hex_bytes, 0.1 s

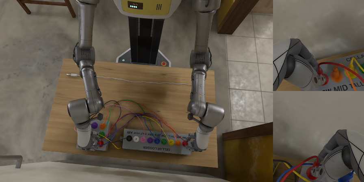R -193 942 44, 32 94 -9, -27 -1 -96, 0, tips 17 38 134, 18 62 135, 7 47 75, -11 44 67. L 245 973 44, -32 95 -3, -8 1 100, 0, tips 17 -40 134, 18 -62 135, 7 -47 76, -11 -44 67. Base. Camera 1045, -1 95 31, 100 1 0

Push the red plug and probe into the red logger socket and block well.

7E97F883B800800800FFF8008008008008008008008027EC8008017E87ED809831800800800FE98008008008008008008007FF7F18008007EC800800800
